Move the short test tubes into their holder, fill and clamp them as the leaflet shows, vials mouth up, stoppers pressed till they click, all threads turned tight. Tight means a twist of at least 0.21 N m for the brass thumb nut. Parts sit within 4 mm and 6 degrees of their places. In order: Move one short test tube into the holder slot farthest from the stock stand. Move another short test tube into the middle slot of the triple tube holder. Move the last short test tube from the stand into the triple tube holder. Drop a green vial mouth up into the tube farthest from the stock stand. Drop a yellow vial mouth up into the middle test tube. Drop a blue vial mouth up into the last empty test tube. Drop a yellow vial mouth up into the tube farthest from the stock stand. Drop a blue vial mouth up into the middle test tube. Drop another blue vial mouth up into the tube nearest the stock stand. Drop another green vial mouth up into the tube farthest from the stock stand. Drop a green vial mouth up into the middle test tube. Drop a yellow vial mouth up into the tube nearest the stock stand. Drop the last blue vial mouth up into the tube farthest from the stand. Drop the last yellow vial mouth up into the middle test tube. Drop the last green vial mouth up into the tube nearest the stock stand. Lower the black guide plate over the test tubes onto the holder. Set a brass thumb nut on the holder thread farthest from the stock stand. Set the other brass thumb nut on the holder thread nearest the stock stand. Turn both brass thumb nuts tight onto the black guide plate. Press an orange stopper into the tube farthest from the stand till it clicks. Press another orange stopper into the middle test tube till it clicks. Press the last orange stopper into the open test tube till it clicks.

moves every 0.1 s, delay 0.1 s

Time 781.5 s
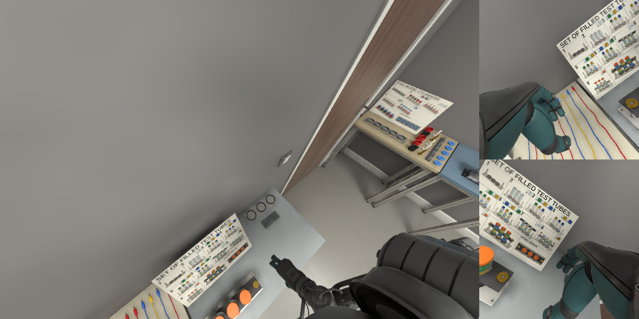C556 R543704245500600499439501580072t515503624i524591625m506591625r490541566e635615253 L437704163500600500561500421035t515478624i524428625m506428625r490460566e404582122

hold
hold
hold
hold
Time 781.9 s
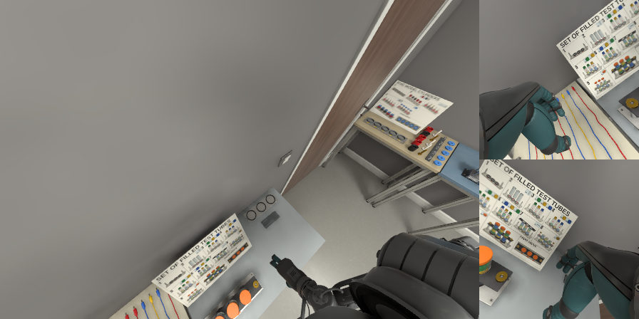C556 R543704245500600499440501580072t515503624i524591625m506591625r490541566e635614253 L437704163500600500561500421035t515478624i524428625m506428625r490460566e404582122

hold
hold
hold
hold
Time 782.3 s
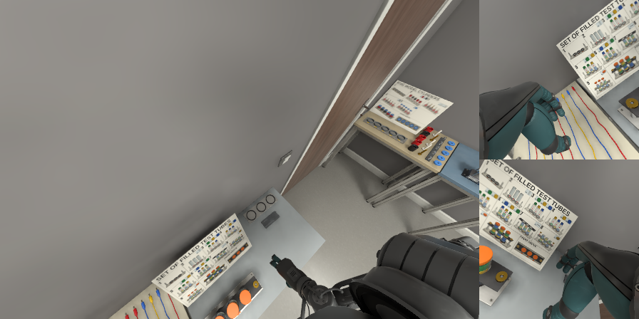C556 R543704245500600499440501580072t515503624i524591625m506591625r490541566e635614253 L437704163500600500561500421035t515478624i524428625m506428625r490460566e404582122

done
